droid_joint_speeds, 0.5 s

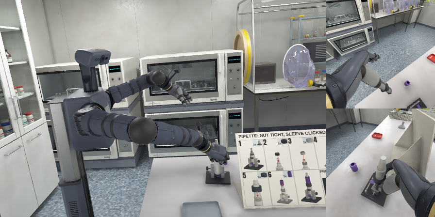R joints 97 49 -118 98 -127 29 -84, 631 -182 1005, 9 49 -87, 98 -19 -1, 25, tips 14 25 124, 23 66 125, 6 66 125, -9 40 57, -21 41 52. L joints 105 23 -84 110 61 -116 153, 546 71 1243, 49 -22 -84, -42 -91 0, 96, tips 15 12 123, 21 -106 124, 4 -106 125, -13 -107 122, -28 -104 102. Torso joints 776. Base. Camera 326 -1211 1554, 6 97 -25, 99 -9 -8

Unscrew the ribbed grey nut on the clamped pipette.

[0.02, 0.02, 0.00, 0.03, 0.00, 0.03, 0.00, 0.89, 0.000, 0.000, 0.000, 0.000, 0.000, 0.000, 0.000, 0.000, 0.000, -0.001, 0.005, -0.002, 0.000, 0.000, 0.000, 0.00, 0.00, 0.00, 0.00, 0.00, 0.00, 0.00, 0.00, 0.000, 0.000, 0.000, 0.000, 0.000, 0.000, 0.000, 0.000, 0.000, 0.000, 0.000, 0.000, 0.000, 0.000, 0.000, 0.000, 0.000, 0.000, 0.000]
